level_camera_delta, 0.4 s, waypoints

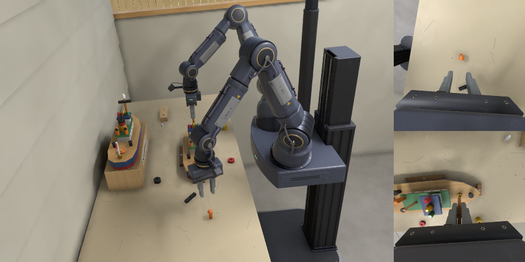R -82 771 1455, 0 100 0, -4 0 100, 9. L -31 814 951, -1 100 1, -93 -1 -36, 31. Base. Camera 914, -4 51 86, 100 8 0

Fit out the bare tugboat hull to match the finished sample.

R500501499500500500491 L505532472499497500500
